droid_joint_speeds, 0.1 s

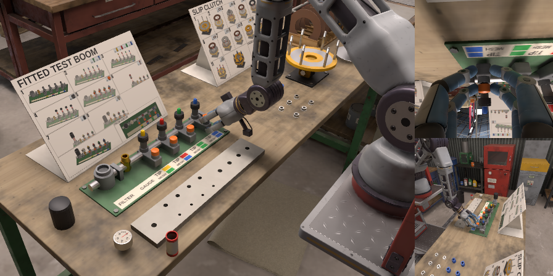R joints 13 53 129 -13 -48 -90, 786 -88 852, 71 0 -70, 1 100 1, 20, tips 18 -18 147, 18 18 146, -18 17 146, -18 -17 146. Torso joints 504. Base. Camera 162 734 1576, 48 -63 -61, -78 -63 3

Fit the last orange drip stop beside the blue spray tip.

[0.00, 0.00, 0.00, 0.00, 0.00, 0.00, 0.73, 0.000, 0.000, 0.000, 0.000, 0.000, 0.000, 0.000, 0.022, 0.009, 0.000, -0.012, 0.004, 0.000, 0.000, 0.000, 0.00]
